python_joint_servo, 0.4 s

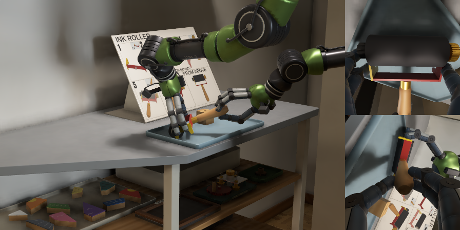R joints -40 -11 91 -18 -50 -1, 472 63 78, 75 57 -35, 5 46 88, 19, tips 0 -18 145, 12 17 147, -12 19 146. L joints 2 20 60 46 -75 118, 558 137 43, -25 -20 -95, 56 -83 3, 109, tips 0 67 146, 12 -66 147, -12 -52 147. Torso joints 747. Base. Camera -484 1368 473, 64 -73 -25, -75 -66 1
right.servo_j([-0.696, -0.193, 1.591, -0.317, -0.880, -0.022])
right.gripper.move(0.019)
right.move_thumb(0.000, -0.018, 0.145)
right.move_index(0.012, 0.017, 0.147)
right.move_middle(-0.012, 0.019, 0.146)
left.servo_j([0.040, 0.346, 1.052, 0.802, -1.310, 2.061])
left.gripper.move(0.109)
left.move_thumb(0.000, 0.067, 0.146)
left.move_index(0.012, -0.066, 0.147)
left.move_middle(-0.012, -0.052, 0.147)
torso.move(0.747)
base.move(0.000, 0.000, 0.000)

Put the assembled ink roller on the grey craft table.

right.servo_j([-0.544, -0.189, 1.591, 0.312, -0.905, -0.065])
right.gripper.move(0.004)
right.move_thumb(0.000, -0.008, 0.141)
right.move_index(0.012, 0.008, 0.144)
right.move_middle(-0.012, 0.008, 0.142)
left.servo_j([0.041, 0.345, 1.056, 0.805, -1.315, 2.054])
left.gripper.move(0.095)
left.move_thumb(0.000, 0.041, 0.150)
left.move_index(0.012, -0.048, 0.150)
left.move_middle(-0.012, -0.030, 0.147)
